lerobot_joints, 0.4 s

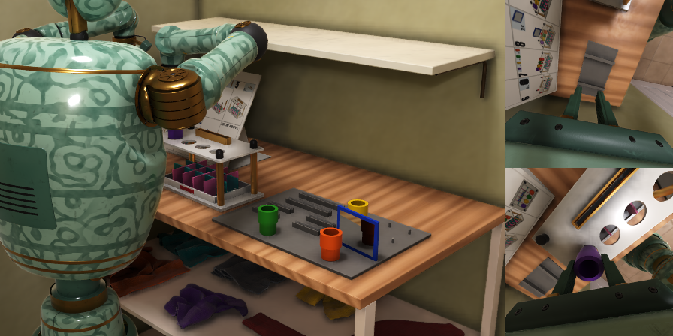R joints 111 4 -101 84 135 -98 156, 467 39 187, -1 1 -100, -76 -65 0, 46. L joints 102 38 -82 69 134 -126 -33, 589 288 227, -1 0 -100, -95 32 1, 27. Torso joints 312. Base. Camera -1055 -1008 685, 83 44 -33, 47 -88 -1
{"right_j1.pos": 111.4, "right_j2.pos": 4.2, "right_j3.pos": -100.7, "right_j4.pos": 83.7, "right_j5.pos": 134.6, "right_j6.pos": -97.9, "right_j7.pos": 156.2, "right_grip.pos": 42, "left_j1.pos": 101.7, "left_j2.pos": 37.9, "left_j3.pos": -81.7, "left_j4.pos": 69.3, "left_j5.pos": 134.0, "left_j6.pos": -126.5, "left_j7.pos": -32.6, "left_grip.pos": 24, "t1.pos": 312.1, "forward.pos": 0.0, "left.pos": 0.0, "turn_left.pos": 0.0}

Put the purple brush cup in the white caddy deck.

{"right_j1.pos": 110.4, "right_j2.pos": 4.2, "right_j3.pos": -101.1, "right_j4.pos": 83.9, "right_j5.pos": 133.3, "right_j6.pos": -97.0, "right_j7.pos": 156.1, "right_grip.pos": 33, "left_j1.pos": 101.7, "left_j2.pos": 37.9, "left_j3.pos": -81.7, "left_j4.pos": 69.3, "left_j5.pos": 134.0, "left_j6.pos": -126.5, "left_j7.pos": -32.6, "left_grip.pos": 24, "t1.pos": 312.1, "forward.pos": -0.1, "left.pos": -0.1, "turn_left.pos": 0.0}
